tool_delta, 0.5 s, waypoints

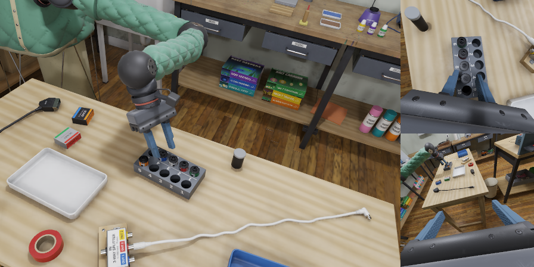R -907 417 605, 83 47 -29, -35 5 -93, 110. L -38 566 526, 34 88 -34, -72 1 -69, 39. Camera 634, 7 69 72, 99 -10 0

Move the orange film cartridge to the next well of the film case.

R500500501500500500500 L490540489500498499500
